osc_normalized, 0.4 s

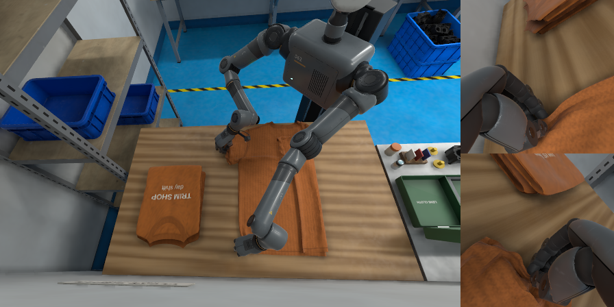R 511 -125 15, -4 1 -100, 93 -36 -4, 0, tips 16 48 119, 24 55 123, 6 58 124, -13 53 121. L 739 277 16, -3 1 -100, -90 44 4, 0, tips 17 -43 121, 24 -57 124, 6 -58 124, -13 -52 121. Base. Camera 784 350 957, -26 -41 -87, -76 64 -8

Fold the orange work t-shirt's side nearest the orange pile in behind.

[-0.004, -0.004, 0.108, 0.000, -0.018, 0.007, 1.00, 0.002, 0.007, 0.000, 0.000, 0.000, 0.000, 0.000, 0.000, 0.000, 0.000, 0.000, 0.000, 0.002, 0.009, 0.080, -0.005, -0.027, 0.003, 1.00, 0.000, 0.000, 0.000, 0.000, 0.000, 0.000, 0.000, 0.000, 0.000, 0.000, 0.000, 0.000, 0.000, 0.000, 0.000]
